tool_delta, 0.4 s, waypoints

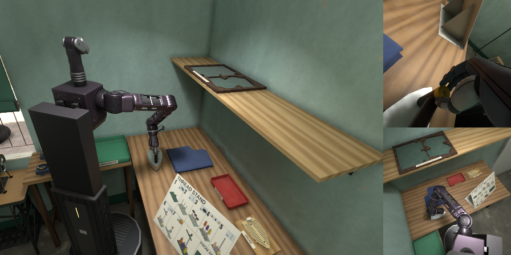R -172 909 1159, 0 100 0, 28 0 -96, 17, tips 13 24 105, 20 54 105, 5 54 105, -9 35 47, -18 35 43. Base. Camera 1048, 4 51 86, 100 -8 0

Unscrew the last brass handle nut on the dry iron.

R500500499500500446485t501514496i499493498m501493497r500500500l500500500 B500500500
